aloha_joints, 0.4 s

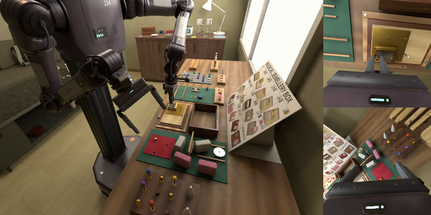R joints -15 5 -9 138 9 -88 29, 439 -182 230, 56 7 -82, -36 -88 -32, 110. L joints 85 43 -125 115 -56 -19 -11, 337 180 49, 0 0 -100, 20 -98 0, 14. Torso joints 781. Base. Camera 674 -489 550, -42 69 -59, 87 49 -5
[1.477, 0.757, -2.179, 2.009, -0.971, -0.330, -0.200, 0.12, -0.269, 0.080, -0.163, 2.415, 0.162, -1.533, 0.498, 1.00, 0.781, 0.000, 0.000, 0.000]

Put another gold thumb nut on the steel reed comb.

[1.491, 0.750, -2.195, 2.015, -0.961, -0.331, -1.074, 0.07, -0.266, 0.081, -0.163, 2.416, 0.163, -1.538, 0.499, 1.00, 0.779, 0.000, 0.000, 0.000]
